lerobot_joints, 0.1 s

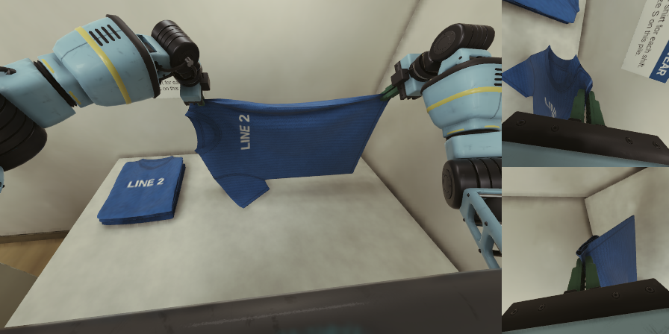R joints 80 38 -15 60 38 -91 85, 648 -513 411, 62 -2 -78, -78 4 -62, 4. L joints 112 16 -93 65 -108 71 -39, 676 95 409, 62 -3 -78, 78 -3 62, 6. Torso joints 514. Base. Head -6 43. Camera 99 -8 644, 73 -7 -68, -10 -99 0
{"right_j1.pos": 80.0, "right_j2.pos": 37.9, "right_j3.pos": -15.1, "right_j4.pos": 60.2, "right_j5.pos": 38.5, "right_j6.pos": -90.8, "right_j7.pos": 84.7, "right_grip.pos": 4, "left_j1.pos": 111.8, "left_j2.pos": 15.8, "left_j3.pos": -92.7, "left_j4.pos": 65.1, "left_j5.pos": -107.6, "left_j6.pos": 70.5, "left_j7.pos": -39.2, "left_grip.pos": 5, "t1.pos": 514.3, "forward.pos": 0.0, "left.pos": 0.0, "turn_left.pos": 0.0, "pan.pos": -5.8, "tilt.pos": 43.1}

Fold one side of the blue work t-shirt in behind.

{"right_j1.pos": 81.3, "right_j2.pos": 37.0, "right_j3.pos": -14.7, "right_j4.pos": 59.2, "right_j5.pos": 38.1, "right_j6.pos": -87.9, "right_j7.pos": 84.0, "right_grip.pos": 0, "left_j1.pos": 112.8, "left_j2.pos": 16.2, "left_j3.pos": -93.0, "left_j4.pos": 65.4, "left_j5.pos": -110.0, "left_j6.pos": 69.1, "left_j7.pos": -38.0, "left_grip.pos": 7, "t1.pos": 514.3, "forward.pos": 0.0, "left.pos": -0.1, "turn_left.pos": 0.0, "pan.pos": -5.6, "tilt.pos": 43.0}
